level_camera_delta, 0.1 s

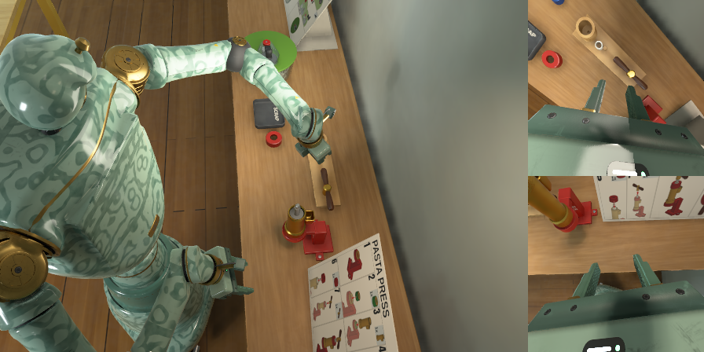R -54 1022 321, 55 82 13, 24 0 -97, 60. L 145 999 680, 21 96 20, 57 4 -82, 37. Camera 1198, -1 85 52, 100 1 0

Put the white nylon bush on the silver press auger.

R500500500 L513532542511462496500
